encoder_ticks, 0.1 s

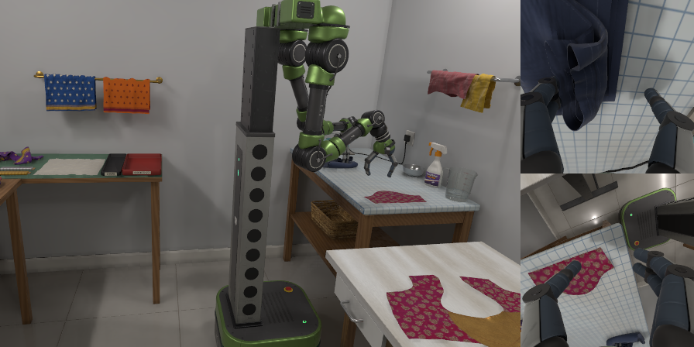R joints -19 -11 130 -20 -87 -153, 410 -147 1003, -5 0 -100, -97 24 5, 75, tips 0 -47 145, 12 45 146, -12 45 147. L joints 25 21 70 -41 -74 -108, 543 525 883, 0 7 -100, -3 100 7, 110, tips 0 64 146, 12 -63 147, -12 -63 147. Torso joints 730. Base. Camera -485 -1635 1478, 23 93 -30, 97 -22 6
1837,1927,3525,1826,1059,312,75,0,-47,145,12,45,146,-12,45,147,2335,2287,2842,1579,1201,819,110,0,64,146,12,-63,147,-12,-63,147,730,0,0,2048

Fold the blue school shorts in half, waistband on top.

1837,1927,3525,1826,1059,312,75,0,-47,145,12,45,146,-12,45,147,2334,2285,2845,1578,1201,820,103,0,59,147,12,-59,148,-12,-58,148,730,0,0,2048
